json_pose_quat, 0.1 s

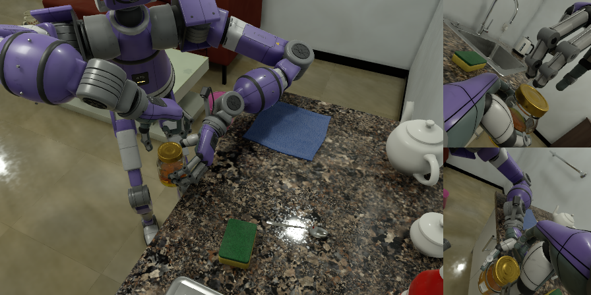R 455 0 152, 0 0 -100, -24 97 0, 67, tips 15 6 124, 24 88 126, 6 88 125, -10 40 67. L 455 0 62, 0 -94 -34, -100 0 0, 59, tips 15 -11 124, 21 -84 125, 4 -86 125, -13 -86 121. Camera 1032 -70 694, -66 23 -71, 34 94 -1
{"right": {"position": [0.455, 0.000, 0.152], "rotation": [0.001, -0.121, 0.993, 0.000], "gripper": 0.067, "thumb": [0.015, 0.006, 0.124], "index": [0.024, 0.088, 0.126], "middle": [0.006, 0.088, 0.125], "ring": [-0.010, 0.040, 0.067]}, "left": {"position": [0.455, 0.000, 0.062], "rotation": [0.406, 0.580, -0.579, 0.404], "gripper": 0.059, "thumb": [0.015, -0.011, 0.124], "index": [0.021, -0.084, 0.125], "middle": [0.004, -0.086, 0.125], "ring": [-0.013, -0.086, 0.121]}}

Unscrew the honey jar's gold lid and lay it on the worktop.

{"right": {"position": [0.455, 0.001, 0.142], "rotation": [0.001, -0.122, 0.993, 0.000], "ring": [-0.010, 0.040, 0.066]}, "left": {"position": [0.455, 0.000, 0.063], "gripper": 0.044, "thumb": [0.018, -0.058, 0.109], "index": [0.020, -0.055, 0.120], "middle": [0.004, -0.070, 0.122], "ring": [-0.012, -0.077, 0.121]}}
